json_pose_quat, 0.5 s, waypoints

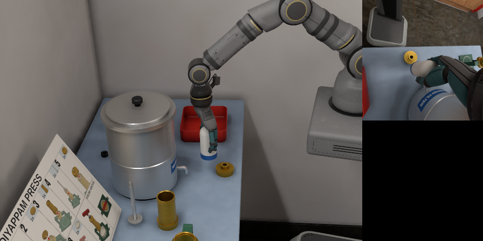R 489 162 875, 39 -32 -87, -64 58 -50, 52, tips 14 37 103, 19 103 97, 4 101 103. Base. Camera 90 1483 1780, 28 -80 -53, -95 -31 -5
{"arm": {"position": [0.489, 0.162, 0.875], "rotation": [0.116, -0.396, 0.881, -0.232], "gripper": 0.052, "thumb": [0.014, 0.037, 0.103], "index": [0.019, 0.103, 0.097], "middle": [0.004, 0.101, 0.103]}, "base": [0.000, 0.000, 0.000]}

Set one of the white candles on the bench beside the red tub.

{"arm": {"position": [0.544, 0.076, 0.841], "rotation": [0.118, -0.402, 0.879, -0.228], "gripper": 0.037, "thumb": [0.016, 0.061, 0.091], "index": [0.017, 0.096, 0.101], "middle": [0.005, 0.086, 0.107]}}
